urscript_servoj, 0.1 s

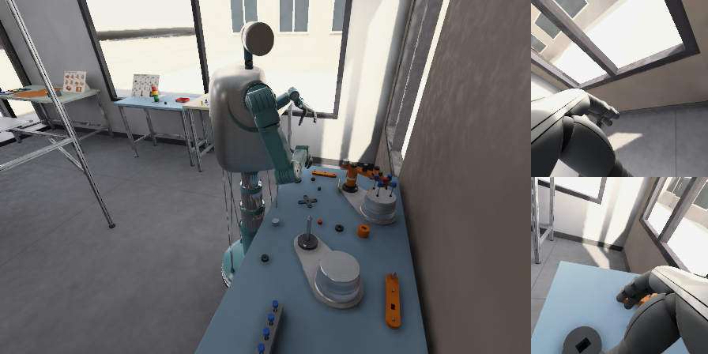R joints 17 13 -62 93 16 -48 37, 313 77 90, -19 29 -94, 85 53 0, 78, tips 15 1 125, 21 93 125, 4 93 125. L joints 8 30 7 114 23 -84 16, 447 386 254, 0 0 -100, -98 -20 0, 96, tips 15 12 123, 21 -106 124, 4 -106 125. Torso joints 466. Base. Camera -130 -1173 852, 15 84 -53, 98 -19 -3
servoj([0.3020, 0.2328, -1.0856, 1.6268, 0.2829, -0.8292, 0.6465]) # right
rq_move(49) # right
set_thumb([0.015, 0.001, 0.125]) # right
set_index([0.021, 0.093, 0.125]) # right
set_middle([0.004, 0.093, 0.125]) # right
servoj([0.1401, 0.5278, 0.1181, 1.9834, 0.3937, -1.4701, 0.2816]) # left
rq_move(0) # left
set_thumb([0.015, 0.012, 0.123]) # left
set_index([0.021, -0.106, 0.124]) # left
set_middle([0.004, -0.106, 0.125]) # left
set_torso([0.466])
set_base([0.000, 0.000, 0.0000])

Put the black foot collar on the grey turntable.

servoj([0.3042, 0.2021, -1.1261, 1.4906, 0.3380, -0.6974, 0.5832]) # right
rq_move(48) # right
set_thumb([0.015, 0.001, 0.124]) # right
